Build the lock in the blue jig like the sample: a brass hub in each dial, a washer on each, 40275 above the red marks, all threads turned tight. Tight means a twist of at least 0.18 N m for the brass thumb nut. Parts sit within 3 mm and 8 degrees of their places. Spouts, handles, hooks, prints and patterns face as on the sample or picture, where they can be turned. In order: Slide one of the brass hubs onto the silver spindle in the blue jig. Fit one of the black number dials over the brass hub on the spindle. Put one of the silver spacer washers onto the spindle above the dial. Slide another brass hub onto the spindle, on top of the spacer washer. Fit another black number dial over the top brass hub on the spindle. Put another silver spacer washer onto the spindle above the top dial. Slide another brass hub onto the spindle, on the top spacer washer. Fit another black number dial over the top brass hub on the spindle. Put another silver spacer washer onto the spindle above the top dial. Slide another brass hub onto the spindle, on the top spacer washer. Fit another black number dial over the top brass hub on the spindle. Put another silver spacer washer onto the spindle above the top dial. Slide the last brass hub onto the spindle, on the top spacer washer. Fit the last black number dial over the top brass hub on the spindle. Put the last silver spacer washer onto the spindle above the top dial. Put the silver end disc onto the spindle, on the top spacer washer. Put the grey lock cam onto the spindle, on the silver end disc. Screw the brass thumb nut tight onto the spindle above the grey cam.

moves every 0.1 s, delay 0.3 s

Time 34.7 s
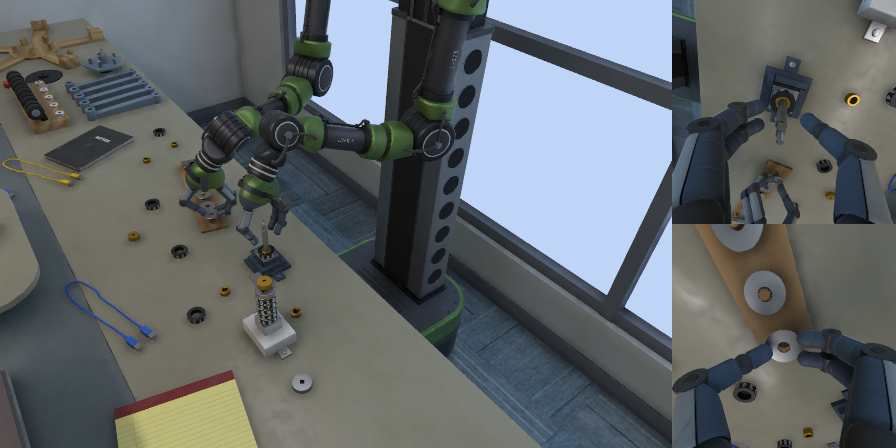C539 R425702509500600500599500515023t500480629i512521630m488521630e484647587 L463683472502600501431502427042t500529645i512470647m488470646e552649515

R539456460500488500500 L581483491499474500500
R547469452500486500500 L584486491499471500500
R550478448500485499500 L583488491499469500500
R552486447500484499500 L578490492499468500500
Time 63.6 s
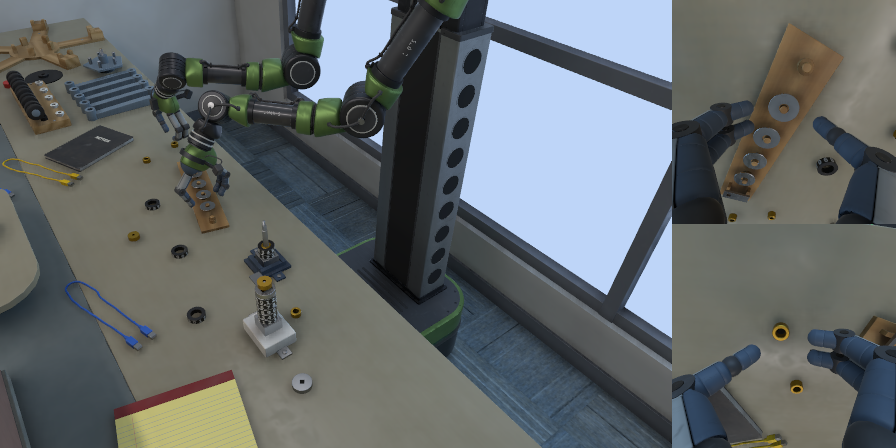C539 R378704603500600500573500432046t500468629i512531631m488531631e476648604 L419701522500600500428500431063t500540639i512460641m488460641e517639523

hold
hold
hold
hold
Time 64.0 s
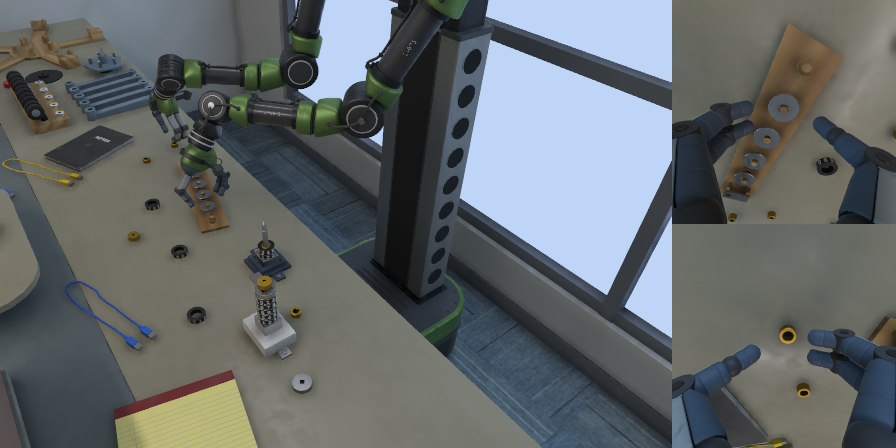C539 R378704604500600500572500431046t500468629i512531631m488531631e476648604 L419701522500600500428500431063t500540639i512460641m488460641e517639523

R502499498 L502499498
hold
hold
hold
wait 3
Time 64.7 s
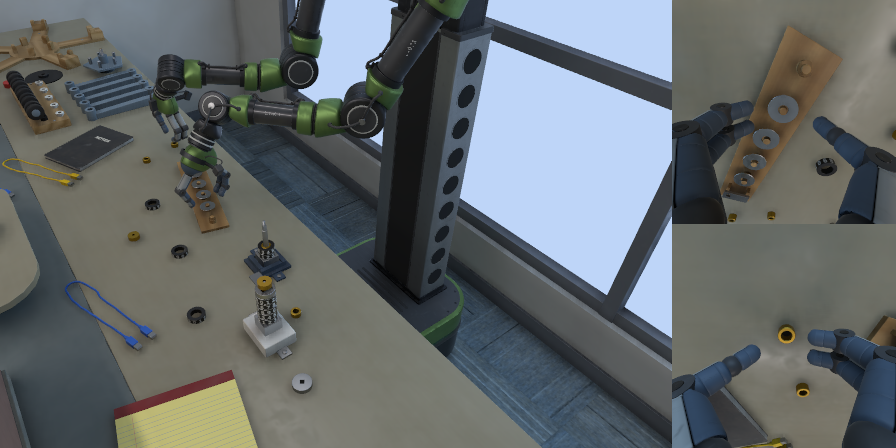C539 R378705603500600500572500431046t500468629i512531631m488531631e476648604 L419701521500600500428500431063t500540639i512460641m488460641e518640523

hold
R502505499t500505500i500495500m500495500 L502505499t500495493i500505493m500505493
R502511499 L502512499
R503517499t500505500i500495500m500495500 L503518499t500496493i500505493m500505493
R502518499t500505500i500495500m500495500 L502519499t500496495i500504495m500504495
R502515499t500505500i500495500m500495500 L502516499t500495497i500505497m500505497
R502511500t500505500i500495500m500495500 L501512499t500495498i500505498m500504498
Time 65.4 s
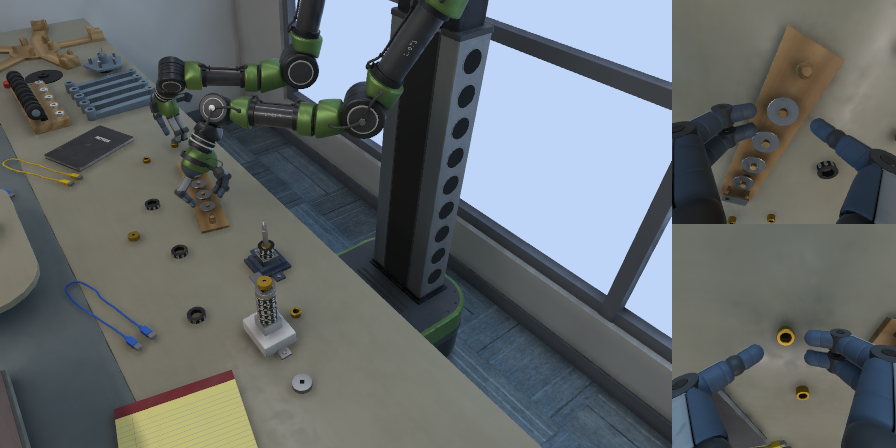C539 R378707603501600500572500431037t500472629i512527631m488526631e476648604 L419704521500600500428500431053t500535633i512466634m488466634e518640523

R501506500t500505500i500495500m500495500 Lt500496499i500504499m500504499
R501503500t500505500i500495500m500495500 L501503500t500494499i500506499m500506499
Rt500505500i500495500m500495500 Lt500495500i500505500m500505500
Rt500505500i500495500m500495500 Lt500495500i500505500m500505500
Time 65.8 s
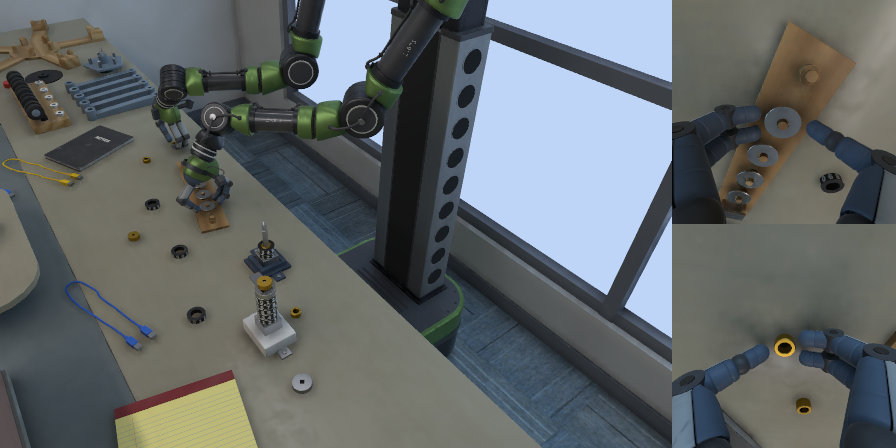C539 R378712603500600500572500431026t500478629i512521631m488521631e476648604 L419708521500600500428500431042t500530630i512471631m488471631e517639523

Rt500505500i500495500m500495500 Lt500495500i500505500m500505500
Rt500502500i500495500m500495500 Lt500495500i500505500m500505500
Rt500499500i500500499m500498500 Lt500501500i500505500m500500499
Rt500502498i500498498m500499499 Lt500499499i500501499m500501499
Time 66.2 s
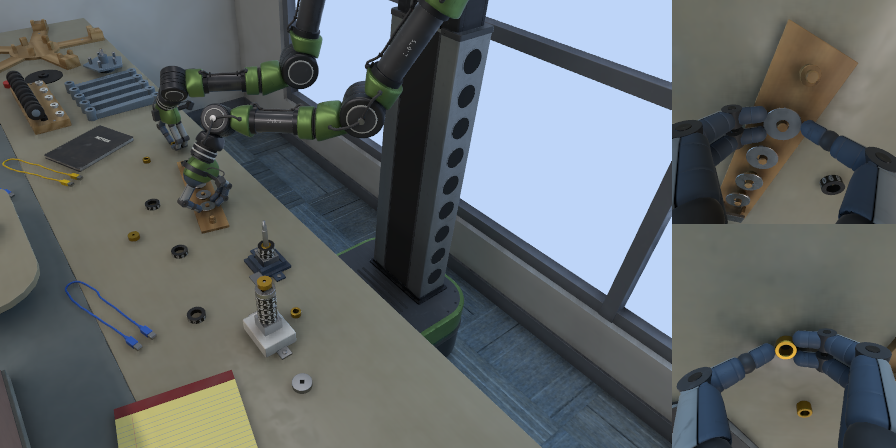C539 R378712603500600500572500431015t500483630i512516631m488515631e476648604 L419709521500600500428500431031t500524630i512477631m488476631e517639523

Rt500505497i500497498m500499498 Lt500497498i500501499m500502499
Rt500505498i500498499m500499499 Lt500495498
Rt500503499
Li500502499m500503499
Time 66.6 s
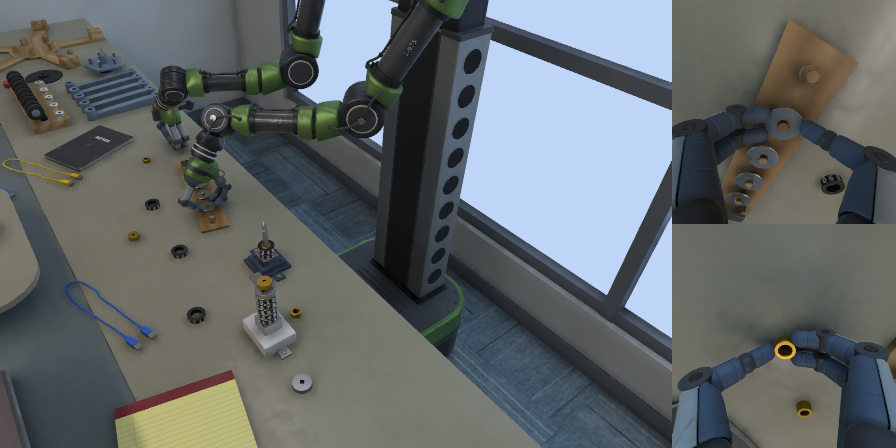C539 R378712603500600500572500431014t500483629i512516631m488514631e476648604 L419709521500600500428500431029t500524629i512479630m488477630e517639523

L502499500
hold
Li500502500
L501498500m500502500
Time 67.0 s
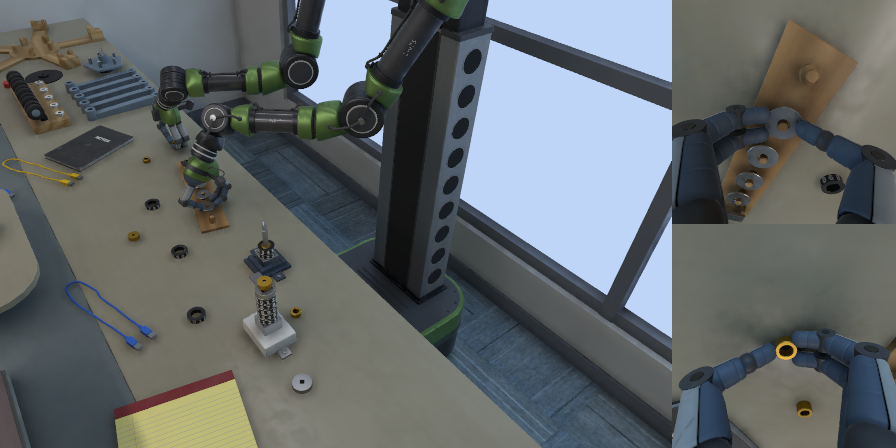C539 R378712603500600500572500431014t500484629i512516631m488515631e476648604 L419708521500600500428500431024t500520628i512479630m488478630e517639523

Lt500498500
L501497500
L501497500
L501496500t500497499i500502499m500503499
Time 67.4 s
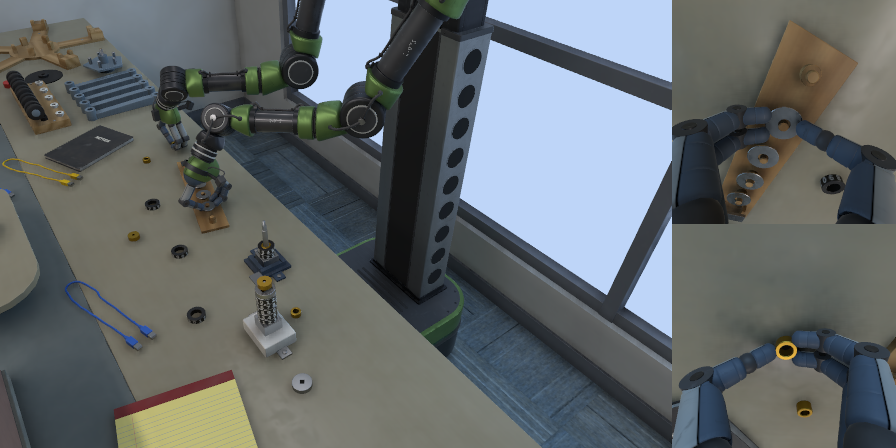C539 R378712603500600500572500431014t500484629i512516631m488515631e476648604 L420708521500600500428500431024t500521628i512480630m488479630e517639523

L501495500
L501489500t500496498i500503499m500504499
L502482498
L507469492500499500500
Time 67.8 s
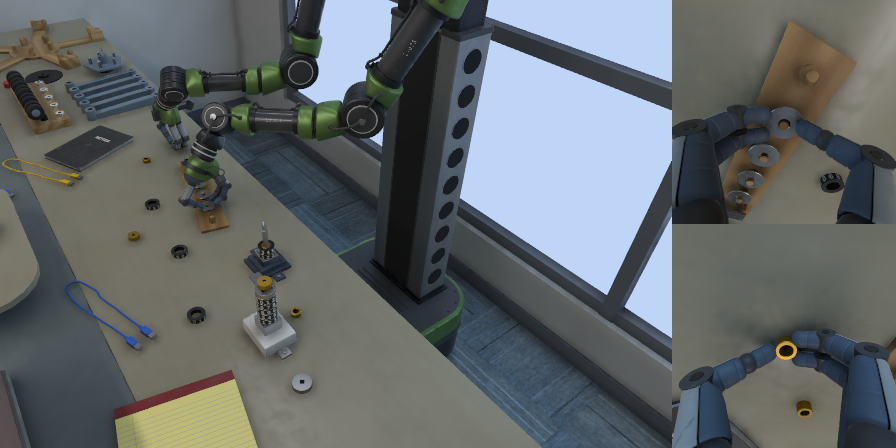C539 R378712603500600500572500431014t500484629i512516631m488515631e476648604 L420707521500600500428500431024t500520629i512480630m488479630e517639523

L514460483500497500500
L526458468500493500500
L537461454500490500500
L545465444500487500500
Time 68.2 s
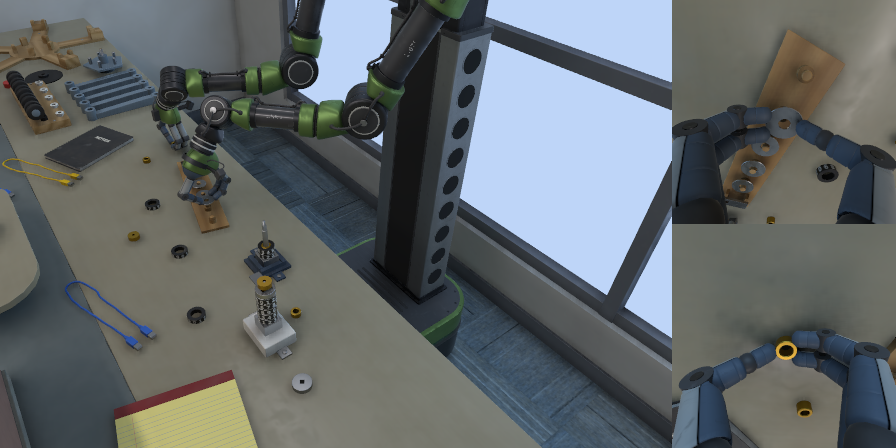C539 R378712603500600500572500431014t500484629i512516631m488515631e476648604 L421700519500600500429500430024t500520629i512480630m488479630e520641522

L549468439500485500500
L551470438500484499500
L551473438499483499500
L548476442499483499500
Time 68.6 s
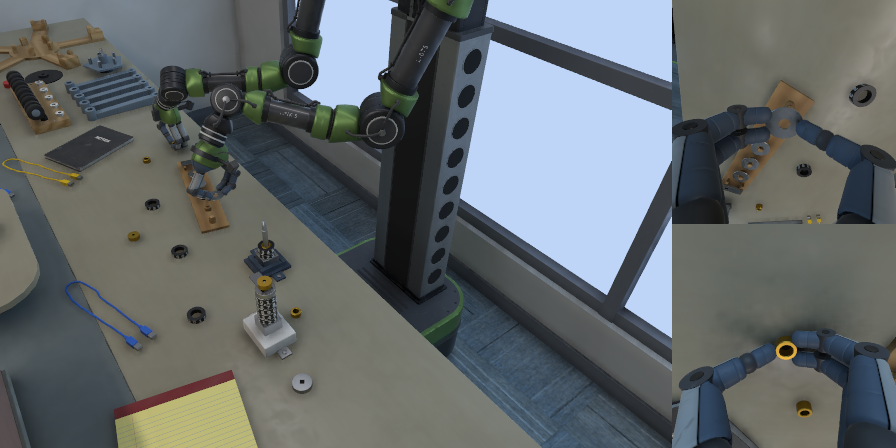C539 R378712603500600500572500431014t500484629i512516631m488515631e476648604 L433688504499600500438500422024t500520629i512480630m488479630e530645518

L544480447499484499500
L537484455500486500500
L531489462500488500500
L524493471500491500500
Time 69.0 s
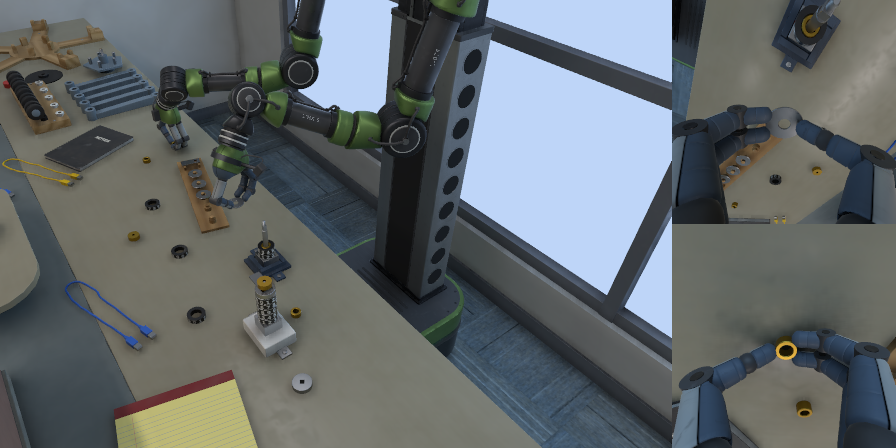C539 R378712603500600500572500431014t500484629i512516631m488515631e476648604 L448680486500600500453500412024t500520629i512480630m488479630e539647514

L518496479499493499500
L511498488
hold
hold
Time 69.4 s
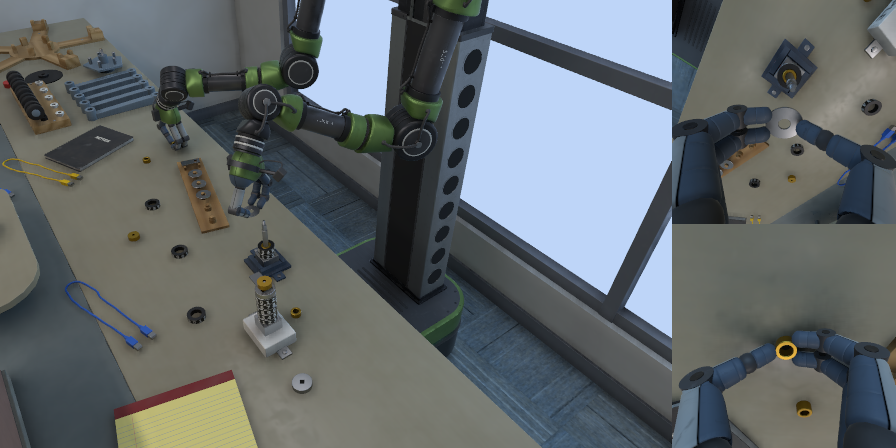C539 R378712603500600500572500431014t500484629i512516631m488515631e476648604 L457678475500600500463500407024t500520629i512480630m488479630e543648513

hold
hold
hold
Lt500495497i500504499m500504498
Rt500501500m500497498
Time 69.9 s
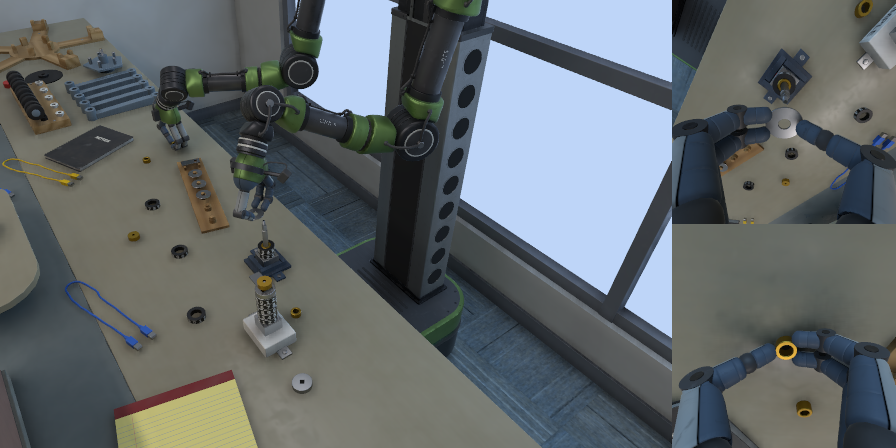C539 R378712603500600500572500431014t500484629i512516631m488515631e476648604 L458677474500600500465500406024t500520629i512480630m488479630e543648513

hold
hold
L507499498500500502500t500497499i500502499m500503499
L512500496499500503500
L515501495499500503500
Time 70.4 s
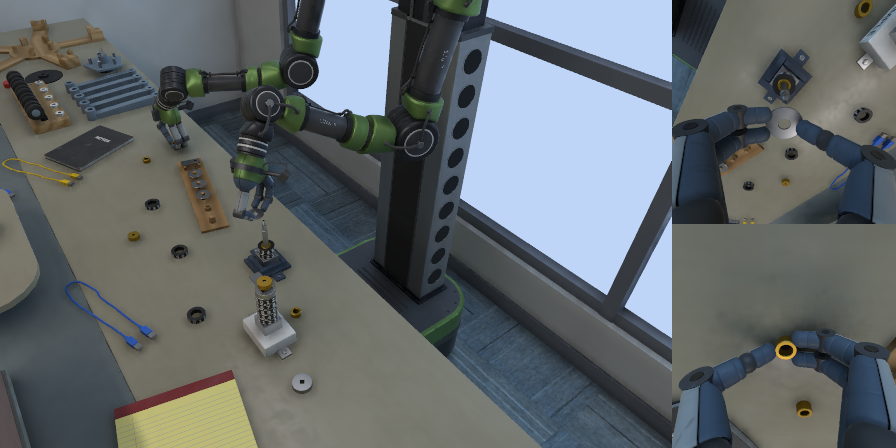C539 R378712603500600500572500431014t500484630i512516631m488514630e476648604 L458677474500600500465500406024t500520628i512480630m488479630e543648513

L515503496498500503500
L510507497t500496498i500503499
L506511499
L503513499t500495498m500504499
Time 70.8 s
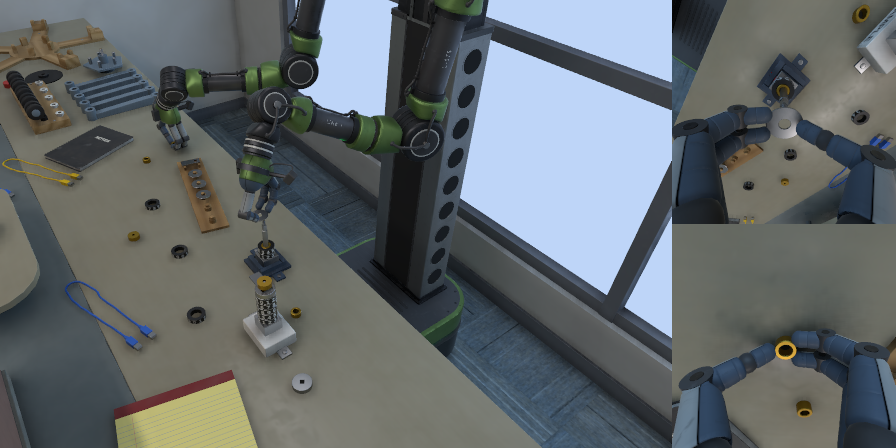C539 R378712603500600500572500431014t500484630i512516631m488514630e476648604 L462678473497600498465498406024t500521629i512480630m488479630e548649514

L502514500
L501514500
L501514500
L501514500
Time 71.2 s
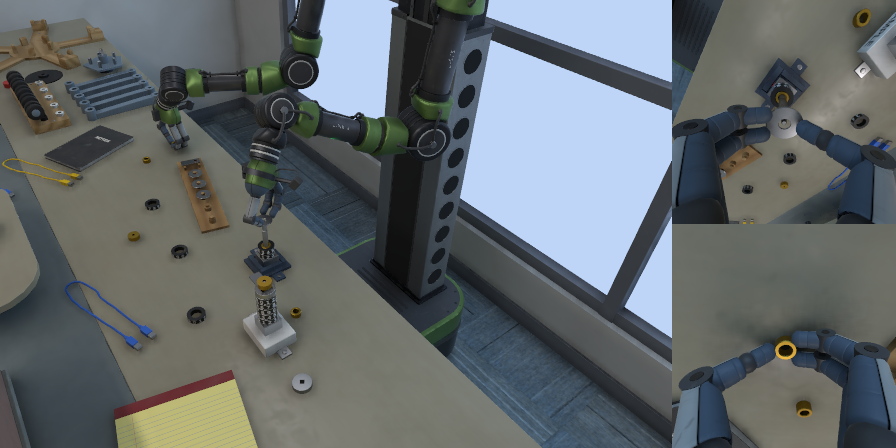C539 R378712603500600500572500431014t500484630i512516631m488514630e476648604 L463681472497600498465496406024t500521629i512480630m488479630e551649515

L501515500
L501517500
L501520500
L501523500
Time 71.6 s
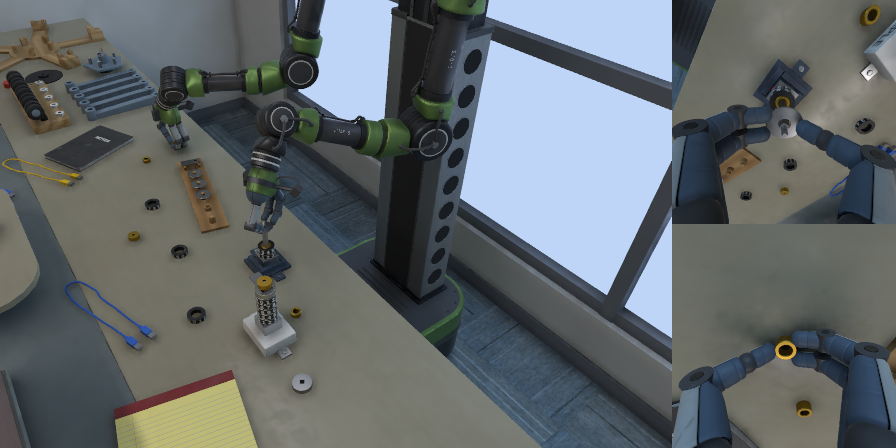C539 R378712603500600500572500431014t500484630i512516631m488514630e476648604 L463686472497600497465496406024t500521629i512480630m488479631e552649515

L501524500
L501521500
L501517500
Rt500503498m500498499
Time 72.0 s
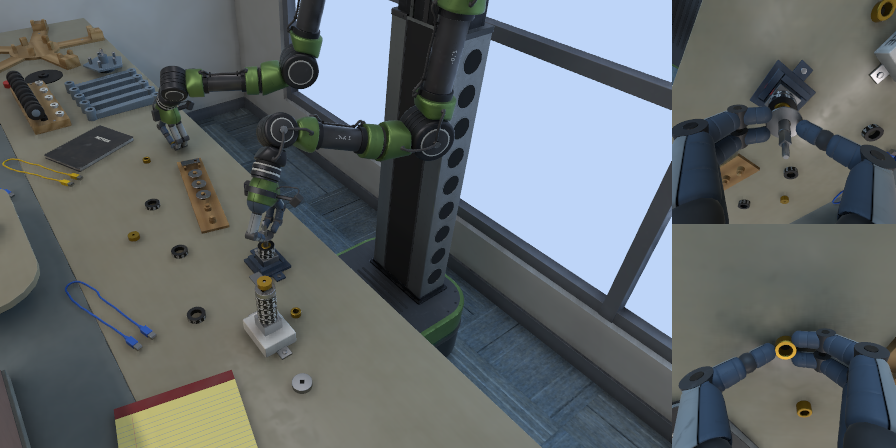C539 R378712603500600500572500431014t500484630i512516631m488514630e476648604 L463693472497600497465496406024t500520629i512480630m488479631e553649515

hold
hold
hold
hold
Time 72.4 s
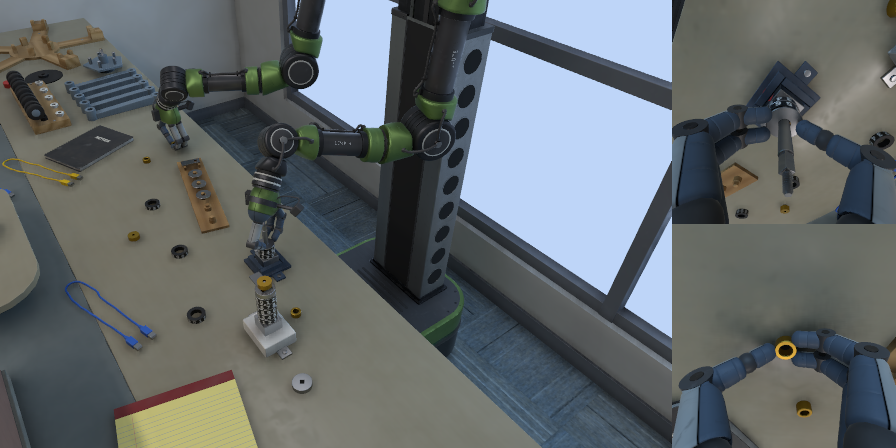C539 R378712603500600500572500431014t500484629i512516631m488514630e476648604 L463697472497600498465496406024t500520629i512480630m488479631e553649516

R501489500 Lt500497499i500502499m500502499
R502477498500499500500 L501498500t500499500i500501500m500501500
R508464489500497500500 L501490500t500502500i500498500m500498500
R516457477500494500500 L501479500t500503500i500497500m500497500
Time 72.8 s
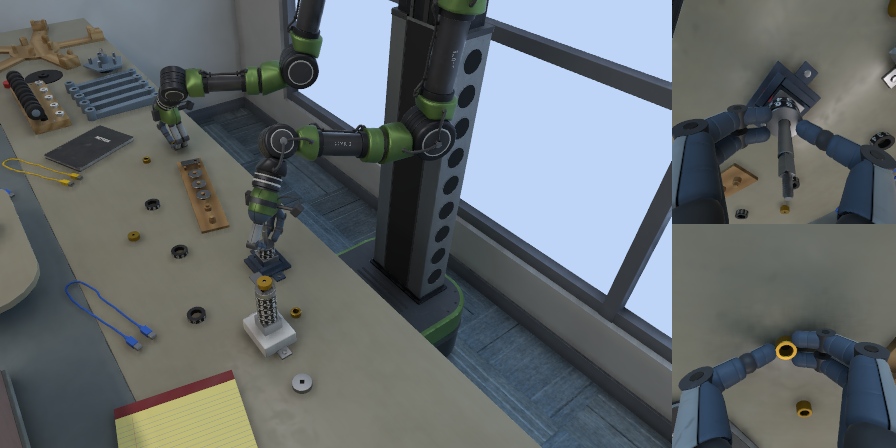C539 R378712603500600500572500431014t500484629i512516631m488515630e476648604 L463697472497600497465496406024t500520629i512480630m488479631e553649516

R527461459500489500500 L501464500t500505500i500495500m500495500
R535469444500485500500 L504453500t500508500i500491500m500492500
R541478435500481500500t500502499i500497499 L514447499501499500500t500516508i500484508m500485508
R543482431500479500500t500503499 L527448497501497499500t500514509i500486509m500487509
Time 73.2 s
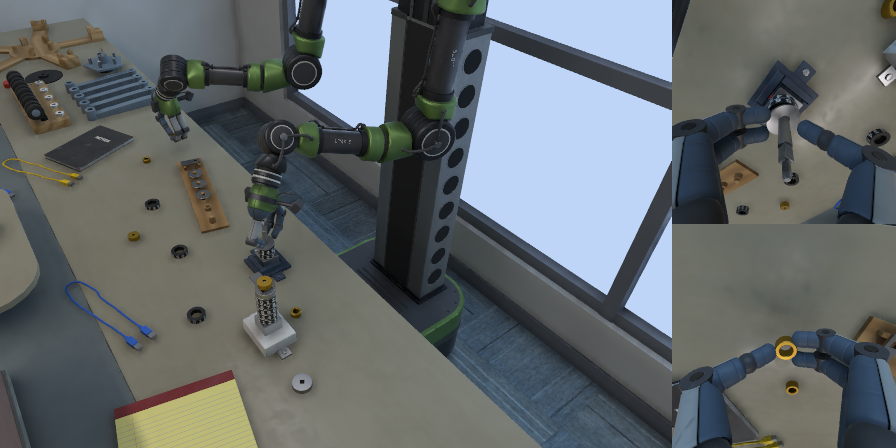C539 R382700597500600500576500435014t500484629i512516631m488515630e480648604 L463692472496600497465496406029t500523629i512478630m488477631e553649515

R545484429499478500500 L546458494501495499500i500491507m500491507
R546485429499477500500 L563469492501493499500
R546485429499477499500 L574478490501491499500
R546484429499476499500m500497499 L579483490501489498500
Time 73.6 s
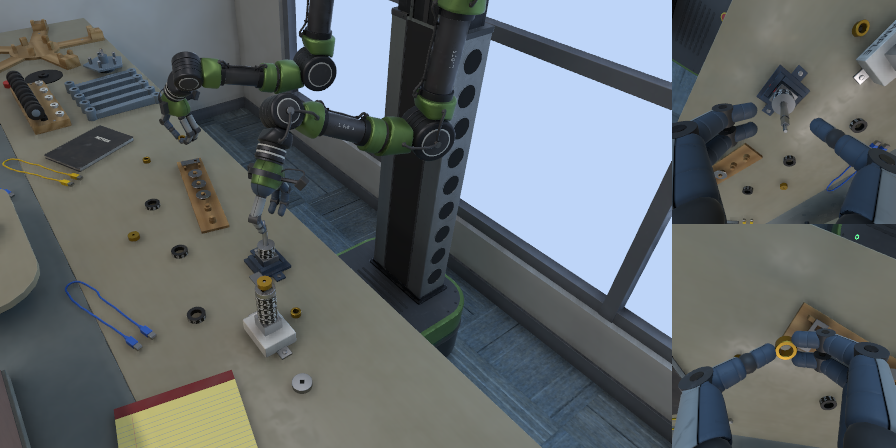C539 R395694576500600501588501452014t500484629i512516631m488515630e488649604 L469677472497600498467497406059t500539637i512462639m488462639e554649516

R545484428499476499500 L578485490501486498500
R545485428499475499500 L577487491501485498500
R544485428499476500500 L571488491501484498500
R544485428499476500500 L565491492501484498500
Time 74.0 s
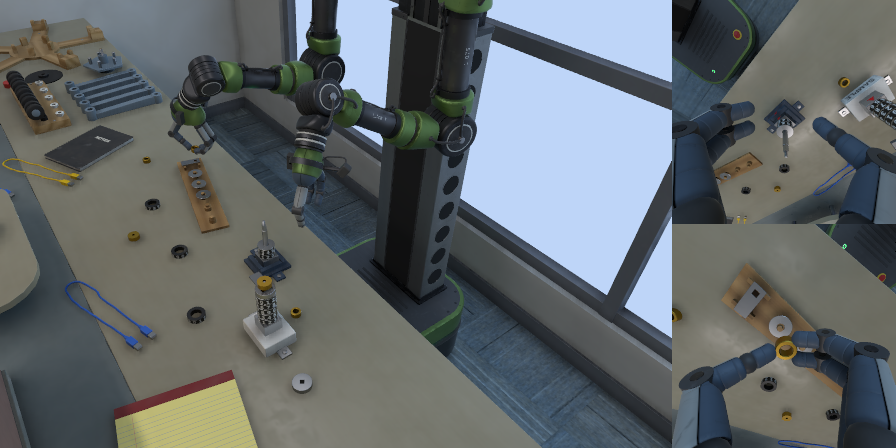C539 R409689554500600501597500476014t500484629i512516631m488514630e492649604 L493670469498600499478499403061t500540638i512462639m488461639e569649522

R545485428499477500500 L555495494500485498500
R545485428500477499500 L545500495500487499500
R545486428500478499500 L532504497500490499500
R545487428500479499500 L521507498500493499500
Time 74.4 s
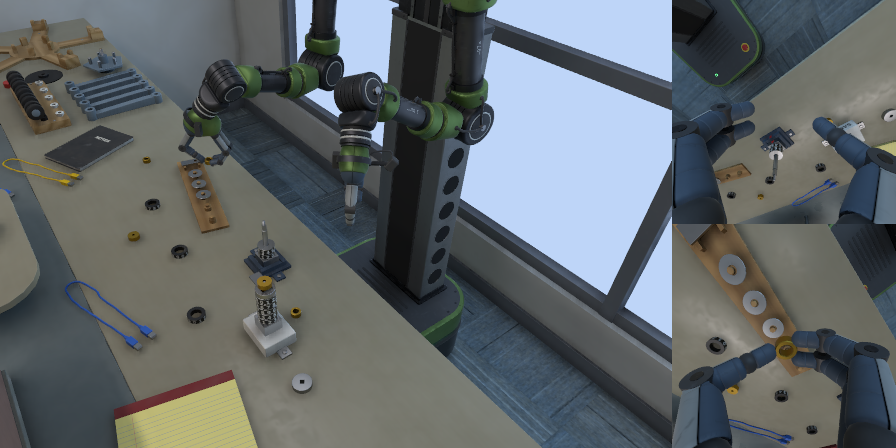C539 R424684532499600500600501502014t500484629i512516631m488514630e490649601 L514667466499600500495500400061t500540638i512462639m488461639e578647532

R545488428499480499500 L511506499
R545489428499481499500
R545490429499482500500
R544491430499483500500
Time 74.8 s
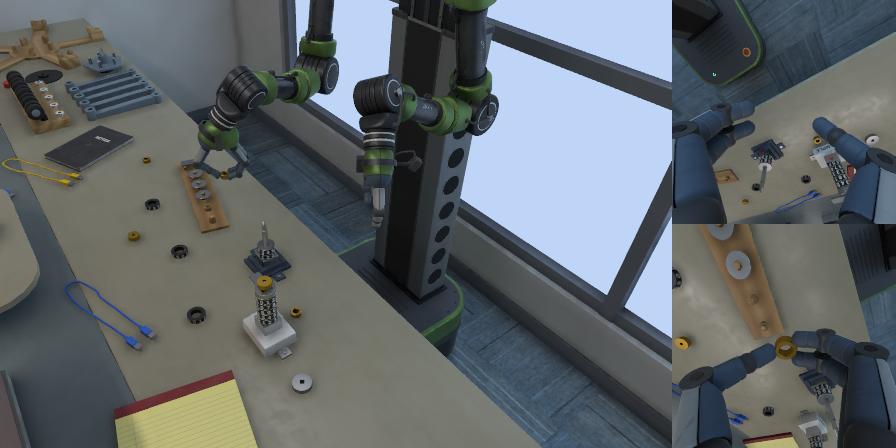C539 R438680510500600501597500525014t500484629i512516631m488514630e487648590 L522669466500600500504500400061t500540638i512462639m488461639e581645537

R542492435499485500500
R538494441499488499500
R532496450499490499500
R527497459499492499500
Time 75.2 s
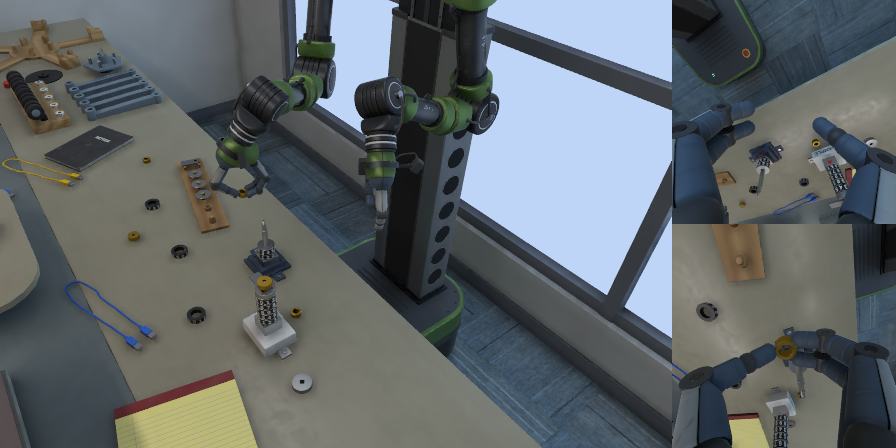C539 R452678488499600501591500542014t500484629i512516631m488514630e487644576 L522669465500600500504500400061t500540638i512462639m488461639e581645537

R520498470499494500500
R514498479499496500500t500502500
R508499489t500501500m500498499
hold
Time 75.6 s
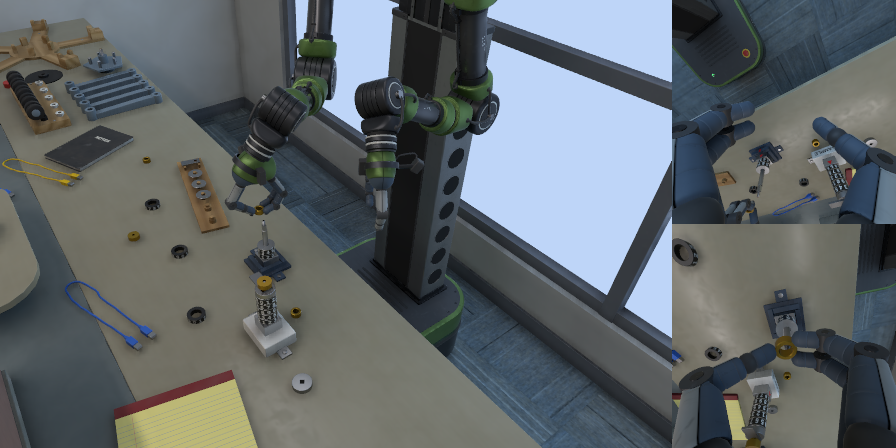C539 R461677473500600501586500551014t500484629i512516631m488514630e488640565 L522669465500600500504500400061t500540638i512462639m488461639e581645537

R502499499t500502499i500498499
hold
hold
hold
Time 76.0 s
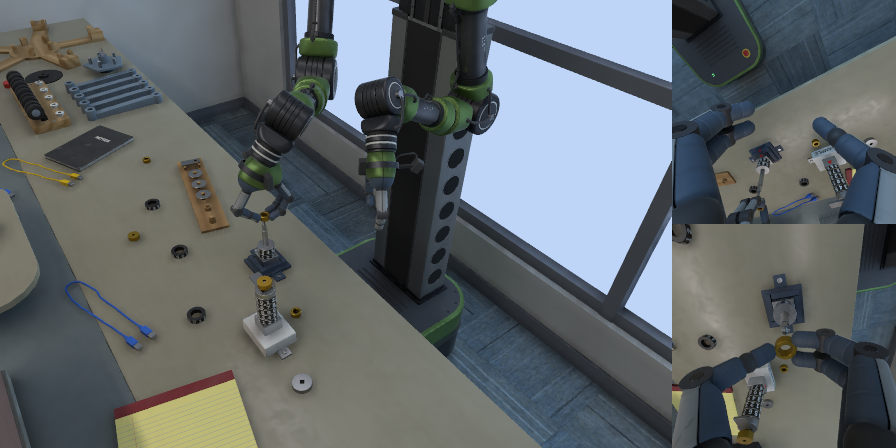C539 R463677470500600500585500553014t500484630i512516631m488514630e489639563 L522669465500600500504500400061t500540638i512462639m488461639e581645537

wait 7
R500500503 L500500502
L500500503
hold
L500499502
hold
hold
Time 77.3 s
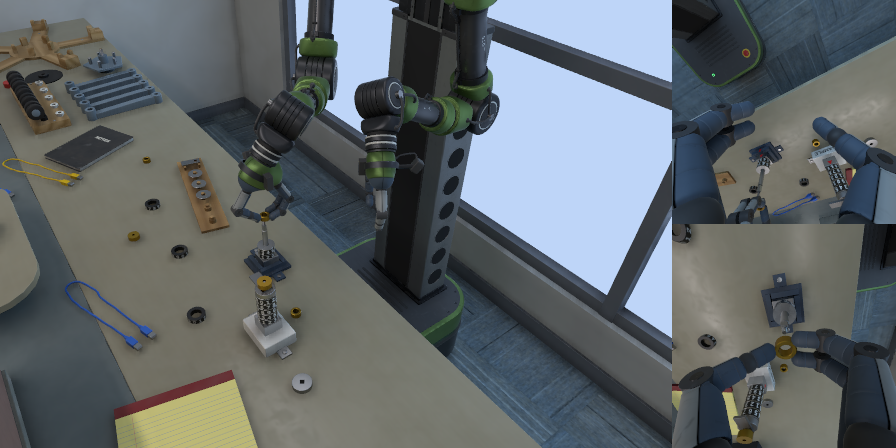C539 R463677470500600500585500553014t500484630i512516631m488514630e489639564 L522670466500600500504500400061t500540638i512462639m488461639e581645537

R499499503
R498500505501500499500
R497501507
R497503506501500498500
R498506505501500499500
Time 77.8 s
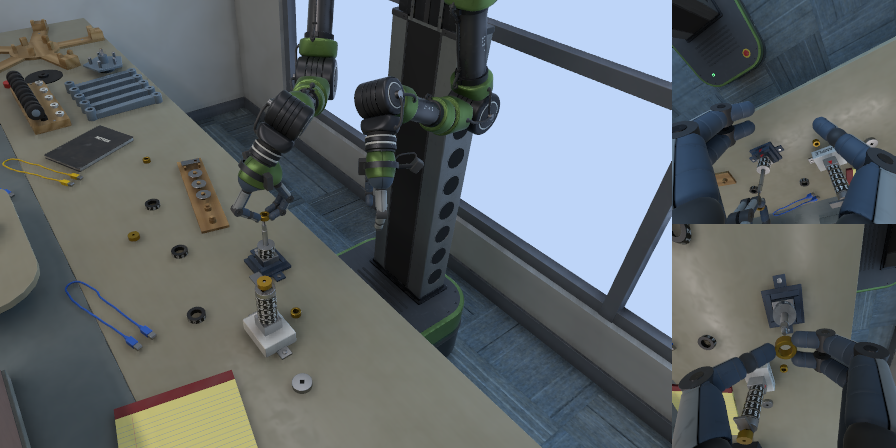C539 R463677471500600500585500553014t500484630i512516631m488514630e489639564 L522669466500600500504500400061t500540638i512462639m488461639e581645537

R499510503
R500514502
R500517501
R500520501
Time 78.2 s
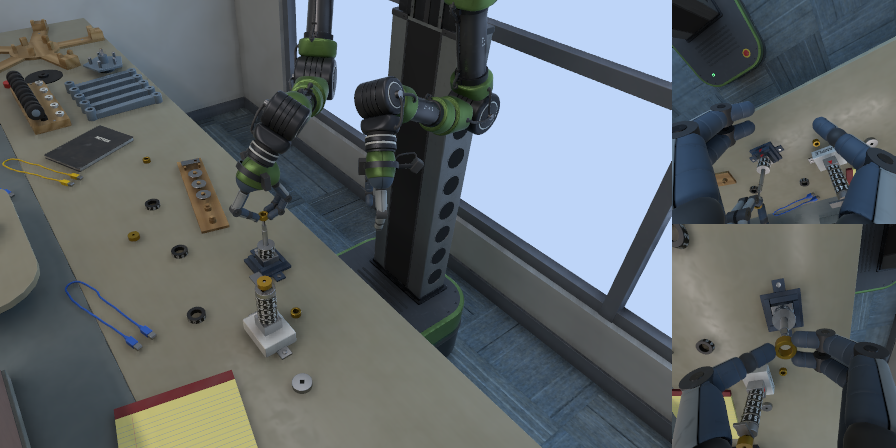C539 R462679472502600502585498553014t500484630i512516631m488514630e488639564 L522669466500600500504500400061t500540638i512462639m488461639e581645537

R500521501
R500523502
R500523502
R500523501
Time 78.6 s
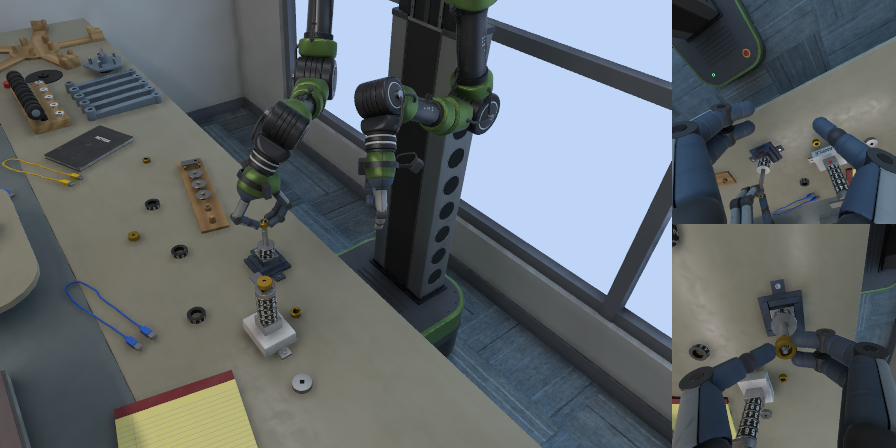C539 R462685472502600502585498553014t500484630i512516631m488514630e488640565 L522669466500600500504500400061t500540638i512462639m488461639e581645537

R500522501
R500519501
R500515501
R500509502
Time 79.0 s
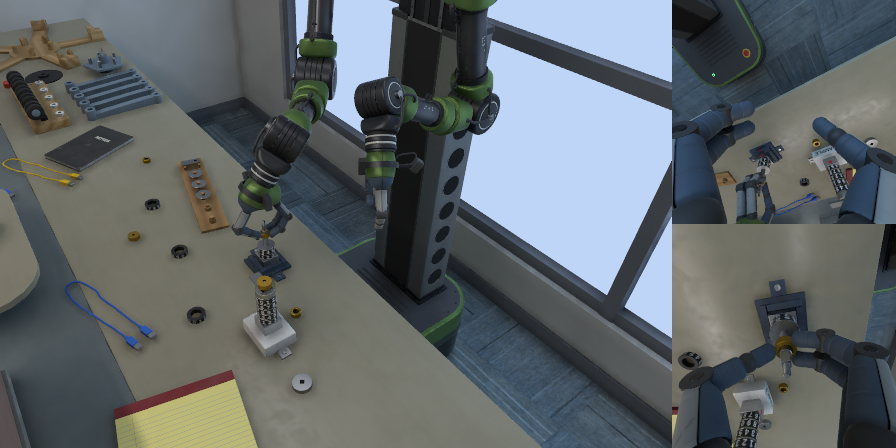C539 R462692472502600502585498553014t500484630i512516631m488514630e489640566 L522669466500600500504500400061t500540638i512462639m488461639e581645537

hold
hold
hold
hold
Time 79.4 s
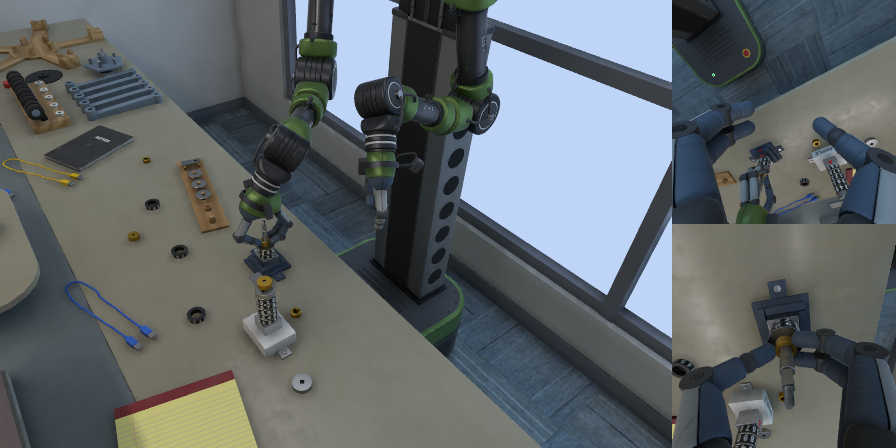C539 R462696472502600502585498553014t500484630i512516631m488514630e489640566 L522669466500600500504500400061t500540638i512462639m488461639e581645537

Rt500501499i500499499m500499499
Rt500499500i500499500m500499500
Rt500498500i500502500m500502500
Rt500497500i500503500m500503500
Rt500496500i500505500m500505500
Rt500493500i500508500m500509500
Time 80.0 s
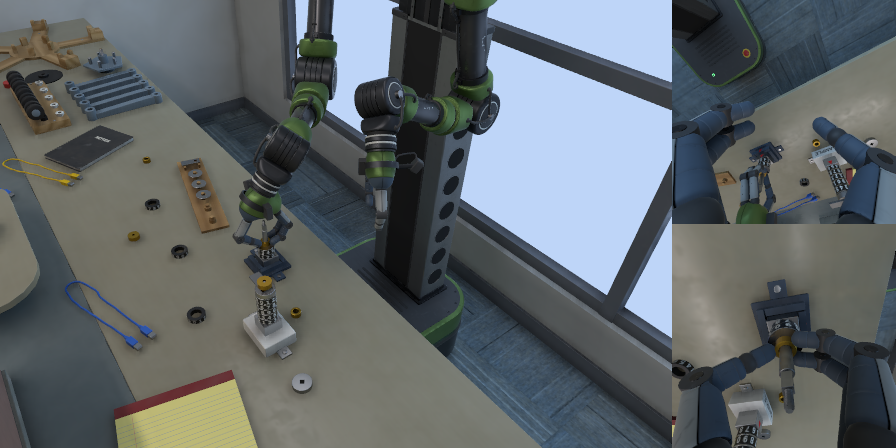C539 R462696472502600502585498553015t500483630i512516631m488515631e489640566 L522669466500600500504500400061t500540638i512462639m488461639e581645537

Rt500485501i500515501m500516501
Rt500481510i500516508m500520510
hold
Ri500508507
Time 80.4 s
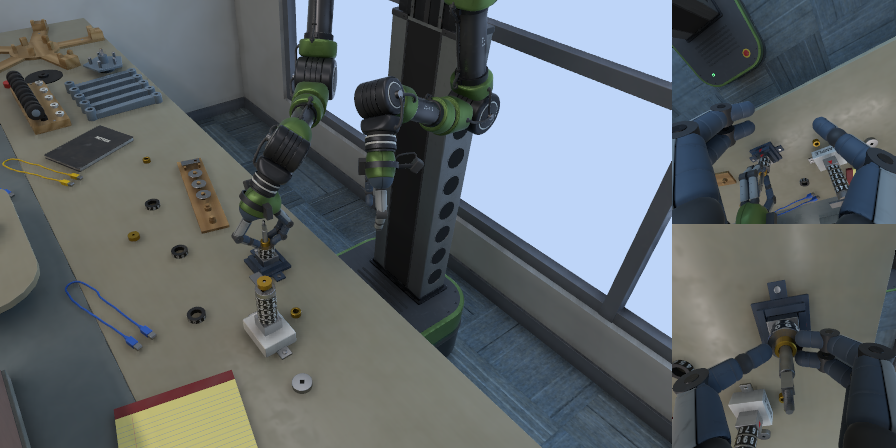C539 R462696472502600502585498553027t500477630i512522631m488521631e489640566 L522669466500600500504500400061t500540638i512462639m488461639e581645537

Ri500505503
Ri500503502
R501494501
R501485501
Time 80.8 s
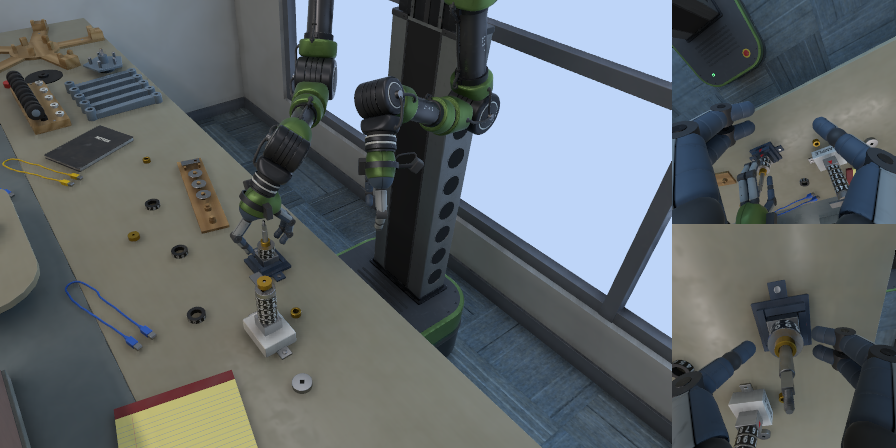C539 R462696472502600502585498553062t500460639i512538640m488539640e489640566 L522669466500600500504500400061t500540638i512462639m488461639e581645537

R501471501
R500458501
R496450509500501500500 L498496502500501500500
R489449522500502500500 L494491502500503500500
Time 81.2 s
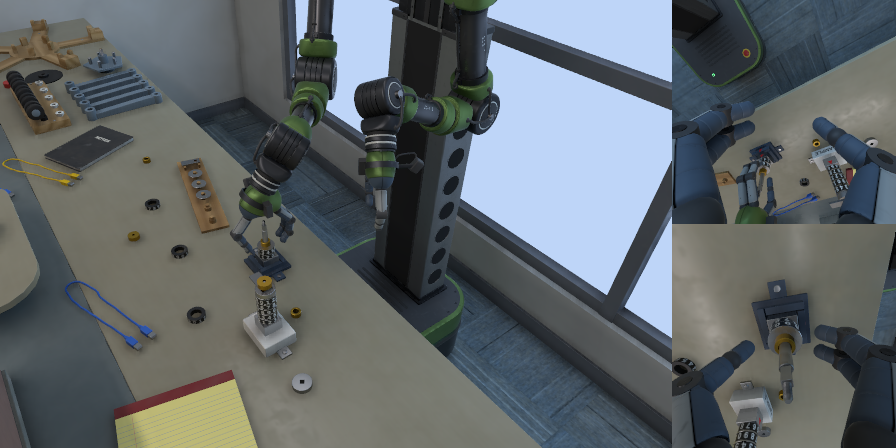C539 R462693472502600502585498553063t500459640i512540641m488539640e489640566 L522669466500600500504500400061t500540638i512462639m488461639e581645537

R481457539500505500500 L481490504500507500500
R474470555500507500500 L462494507500514500500
R469481565500509500500 L444501511500520500500
R466487571500510500500 L431507513500523500500
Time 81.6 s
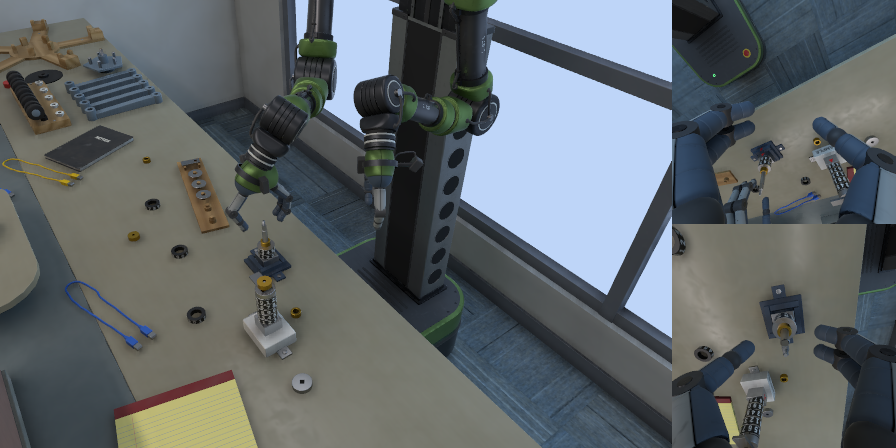C539 R459678477501600501586498551063t500459640i512540641m488539641e488641569 L520668466500600500502500400061t500540638i512462639m488461639e580645535

R464490573500512501500 L424512514500523500500
R464490574501513501500 L422516514500521501500
R464491574501514501500 L422520514500519501500
R465491574501515501500 L423522514500517501500
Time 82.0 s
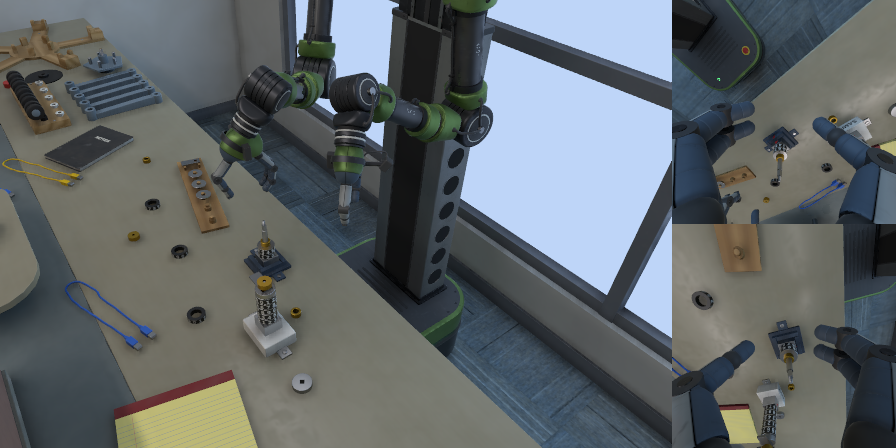C539 R449673497502600500591498542063t500459640i512540641m488539640e487646582 L501669468501600500480500402061t500540638i512462639m488461639e573648525

R465491573500516501500 L423524514500516501500
R465491573500518501500 L424526513500514501500
R465491573501519501500 L424527513500512501500
R466492572501520501500 L425528513500511501500
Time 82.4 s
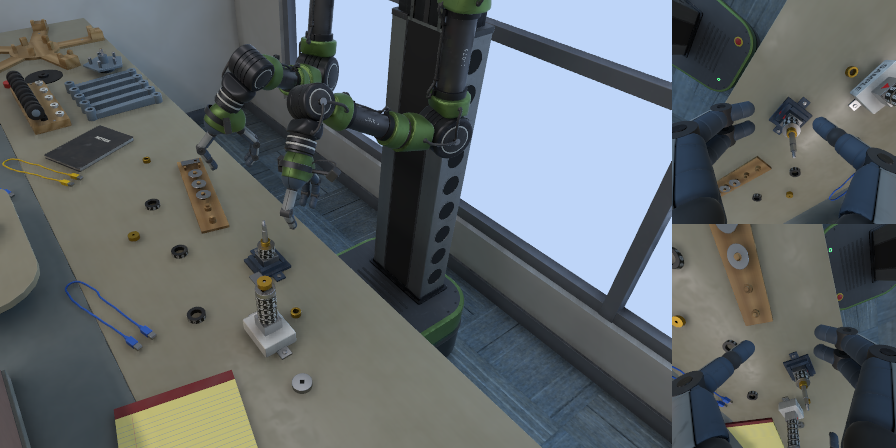C539 R437670520501600500596499527063t500459640i512540641m488539641e489649595 L477676472501600500461500408061t500540638i512462639m488461639e559650517

R467494569501519501500 L425528512500510501500
R470496563500518501500 L425529512500509501500
R474498555500516501500 L426529512500508501500
R479501546501514500500 L427529512500507501500
